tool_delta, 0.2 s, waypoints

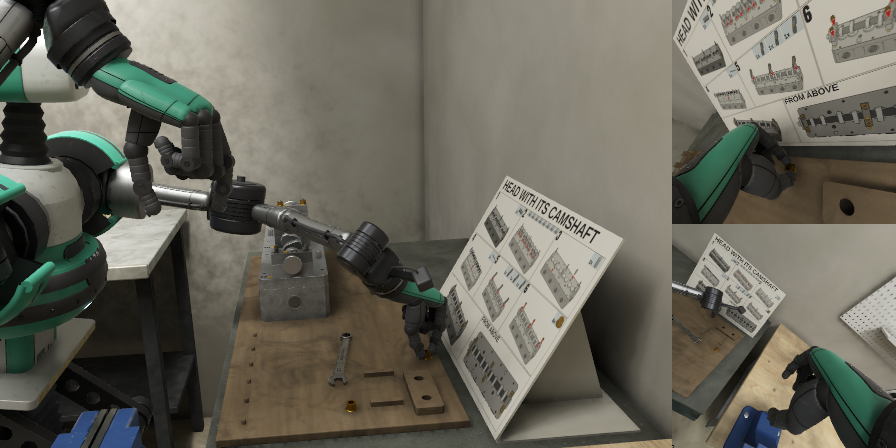R -150 126 590, 0 100 0, 100 0 7, 30, tips 15 16 125, 15 78 126, 6 44 74, -10 40 66, -22 39 59. L 125 460 927, 4 100 3, -79 5 -62, 1, tips 15 -34 124, 17 -57 126, 7 -44 72, -10 -40 64, -21 -39 57. Base. Camera 1341, -1 26 97, 100 5 0

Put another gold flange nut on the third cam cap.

R500500500500500500501t500500500m500500500r500500500l500500500 L488502479500500498499t501487496i501513495m500500497r500500497l501500498 B500500500
